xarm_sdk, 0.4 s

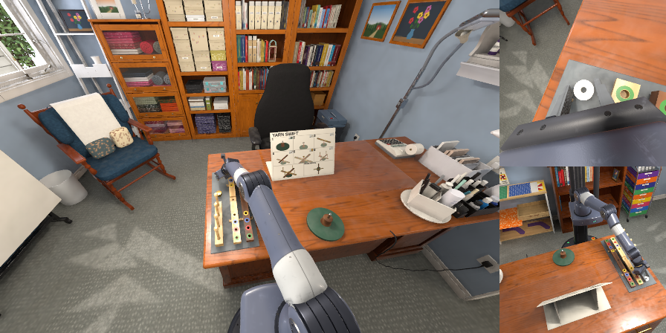R 784 328 788, 46 41 -78, 67 -75 0, 44. Base. Camera 26 153 1544, 74 -1 -67, -2 -100 0
arm.set_servo_cartesian([784.4, 327.6, 788.2, 180.0, -38.4, 41.8])
arm.set_gripper_position(336)
base.move(0.0, 0.0, 0.0)

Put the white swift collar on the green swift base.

arm.set_servo_cartesian([784.2, 327.2, 787.2, 180.4, -38.5, 41.5])
arm.set_gripper_position(211)
base.move(-0.2, -0.1, 0.0)
